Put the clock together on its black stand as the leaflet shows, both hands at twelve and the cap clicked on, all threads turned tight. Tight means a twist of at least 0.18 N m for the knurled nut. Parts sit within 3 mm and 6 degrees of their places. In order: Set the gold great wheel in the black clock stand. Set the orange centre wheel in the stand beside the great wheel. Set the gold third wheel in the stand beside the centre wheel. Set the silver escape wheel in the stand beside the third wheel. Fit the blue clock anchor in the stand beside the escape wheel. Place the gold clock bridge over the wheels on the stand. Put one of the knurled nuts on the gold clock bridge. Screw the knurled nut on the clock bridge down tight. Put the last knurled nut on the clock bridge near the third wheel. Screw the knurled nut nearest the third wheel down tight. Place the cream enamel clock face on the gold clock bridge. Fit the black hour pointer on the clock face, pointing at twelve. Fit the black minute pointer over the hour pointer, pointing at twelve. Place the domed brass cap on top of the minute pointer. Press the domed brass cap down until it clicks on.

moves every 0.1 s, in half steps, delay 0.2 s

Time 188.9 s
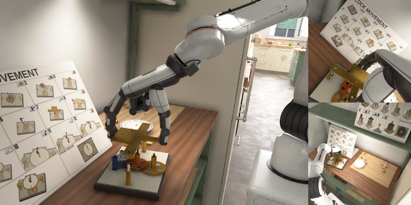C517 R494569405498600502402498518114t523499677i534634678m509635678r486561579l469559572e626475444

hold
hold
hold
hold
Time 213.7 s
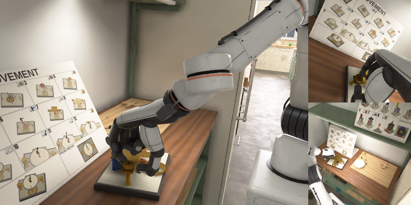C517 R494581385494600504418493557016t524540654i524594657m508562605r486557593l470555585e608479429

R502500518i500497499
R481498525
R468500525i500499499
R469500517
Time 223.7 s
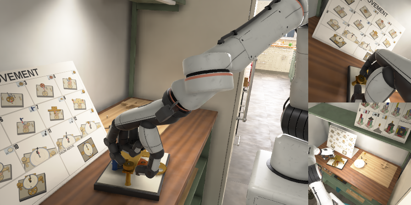C517 R493581384495600504418494556017t524540655i524595657m509562605r486557594l470555585e607480428

hold
R507500505
R514500509i500495499
R521500514
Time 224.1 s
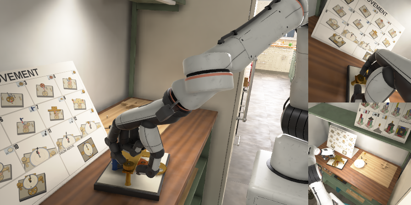C517 R493581384495600504418494556017t524540655i524595657m509562605r486557594l470555585e607479428

R528500512
R521500512i501494498
R500500517
R479500524
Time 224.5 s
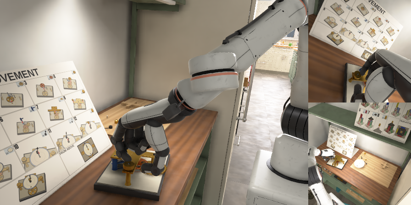C517 R496581386495600503418494557017t524540655i524594657m509562605r486557594l470555585e610478430

R468500525i500500499
R471500515i500502501
R486500497i500503501
R497498484i499502501
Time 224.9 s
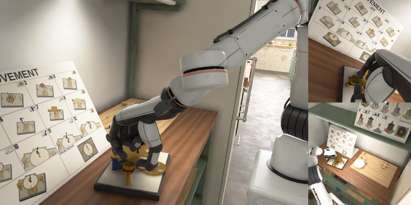C517 R491581390495600504418494557015t524540655i525590655m509562605r486557594l470555585e609479431

R499500478t502503499
R495500477t504503499
R488500479t505505499
R483498483t505506499
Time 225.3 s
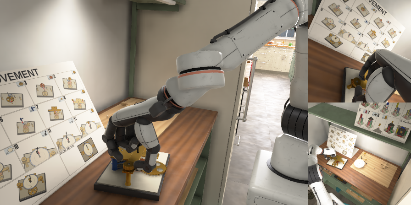C517 R490581387495600504418494556019t521537655i524593657m509562605r486557594l470555585e607479429

R480500491
R486498493t502507498
R505500485
R527500478
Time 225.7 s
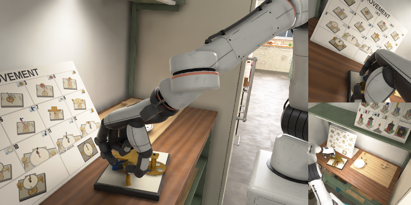C517 R486581384495600504418494556018t526539655i524593657m509562605r486557594l470555585e603481426

R540498478t499500500
R537498485t498497501
R522500504
R509502518
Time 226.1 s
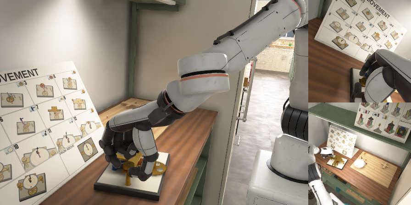C517 R491581380495600504418493557013t526544654i524593657m509562605r486557594l470555585e604481426

R510502527t499499500
R514502526
R519502524
R523502519i500497499
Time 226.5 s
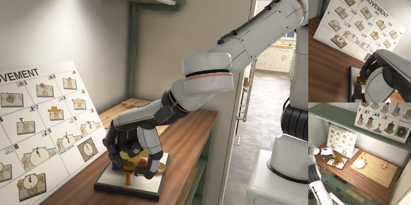C517 R492581382495600504417494556017t524541654i524595657m509562605r486557594l470555585e606480427

R527502514
R519500511i500496499
R500500517
R479500524i500497499
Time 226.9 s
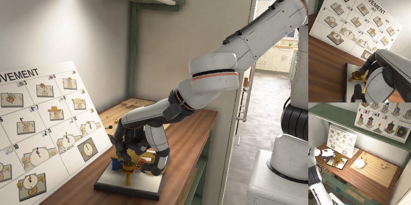C517 R496581386495600503418494557017t524540654i524595657m509562605r486557594l470555585e610478430

R468500525i500499499
R471500517i500501500
R488500498
R500498483
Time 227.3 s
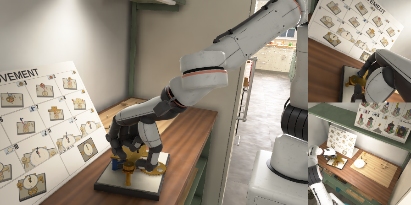C517 R491581390495600504418494557016t524540655i524592656m509562605r486557594l470555585e609479431

R499498478
R493500476t504503500
R488500479
R484498484t505506499
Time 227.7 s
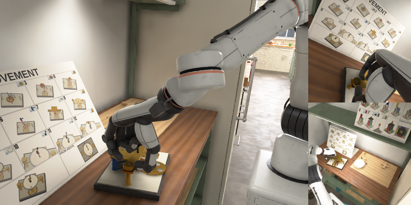C517 R490581387495600504418494556019t521537655i524593656m509562605r486557594l470555585e607479429

R480500491t504507498
R484498492
R505500485t501505498
R529500478
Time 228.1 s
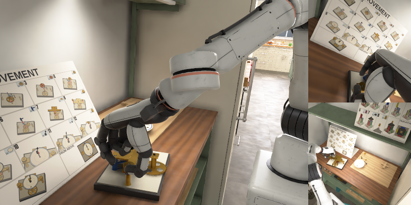C517 R486581383495600504418494556017t526540655i524593656m509562605r486557594l470555585e603481426

R540498478t498499500
R537498485t498497501
R522500504t498497501
R509502518
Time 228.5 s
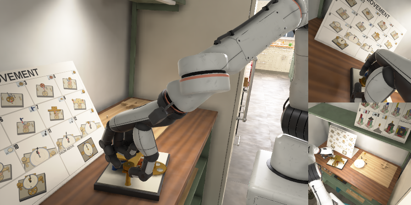C517 R491581379495600504418493557014t526543654i524593656m509562605r486557594l470555585e604481426

R508502526
R512502526i499498500
hold
Ri500497499
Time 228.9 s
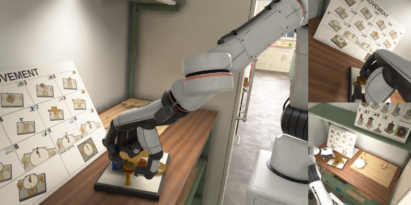C517 R492581382495600504417494556017t525540654i525595657m509562605r486557594l470555585e606480427

R506502502
Ri500496499
R507502505
R514502509
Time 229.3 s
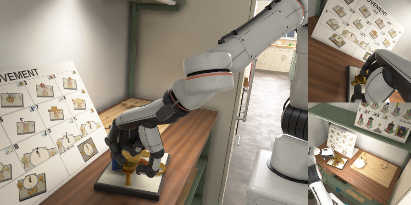C517 R493581384495600504418494556017t525540654i524595657m509562605r486557594l470555585e607479428

R521502514i500495499
R527502514
R523502512
R502502518
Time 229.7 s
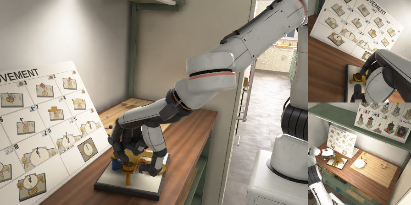C517 R495581386495600504418494557017t525540654i524594657m509562605r486557594l470555585e609479429

R479500524
R466500524i500500499
R471500515i500502500
R488500498
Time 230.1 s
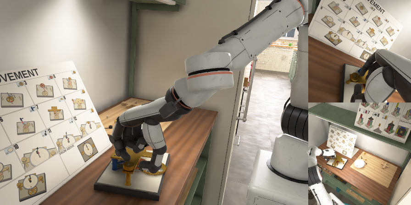C517 R493581389495600503418494557015t525540654i525591656m509562605r486557594l470555585e610478431

R499498485
R497500478t502503500
R493500476
R488500479t504504499
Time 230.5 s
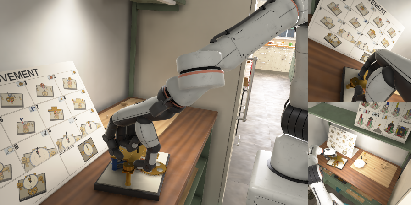C517 R490582389495600504418494556018t521538655i525593656m509562605r486557594l470555585e607479430

R484498484t505506499
R480500491t504507498
R484498492t503507498
R505500485t501506498
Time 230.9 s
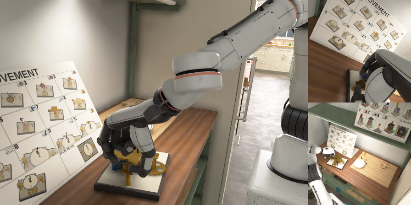C517 R487582384495600504418494556019t525538655i525593656m509562605r486557594l470555585e604481427

R527498478t500505499
R540498478t498500500
R537500485t498497501
R522502504t498496501
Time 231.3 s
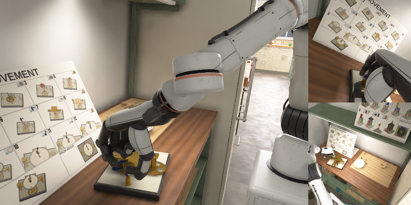C517 R489581381495600504418494557012t527544654i525593656m509562605r486557594l470555585e603481425

R509500518
R508500526
R514502526
R519502524i499498500
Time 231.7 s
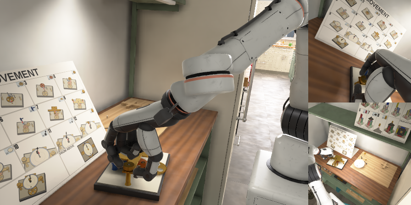C517 R492581381495600504417493556016t525541655i525594657m509562605r486557594l470555585e606480426

R523502519
R527502514i500496499
R519500511
R500498519
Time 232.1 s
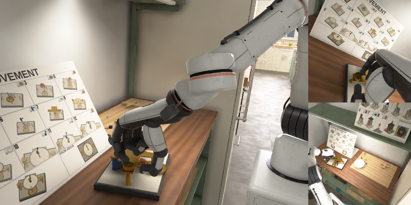C517 R495582386495600503418494557017t524540655i524595657m509562605r486557594l470555585e609479430

R484500522i500497499
R488500517i500499500
R498500506i500501500
hold
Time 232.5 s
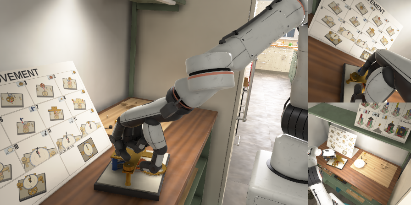C517 R494582389495600504418494556016t524540655i524592656m509562605r486557594l470555585e610478431

R504500501
hold
hold
hold
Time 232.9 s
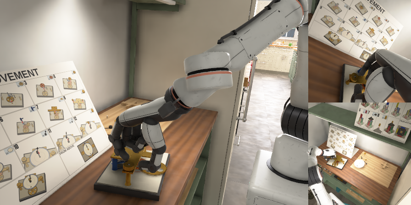C517 R494582389495600504418494557016t524540655i524593656m509562605r486557594l470555585e610478431

hold
R488500511
R476500515
R482500502
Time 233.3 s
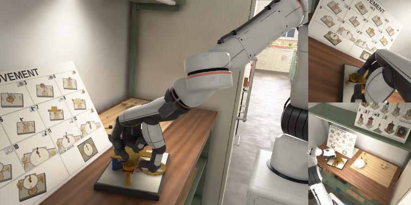C517 R494582389495600504418494557016t524540655i524593656m509562605r486557594l470555585e610478431

R496498486
R499498478
R496500475
R491500478t505503499
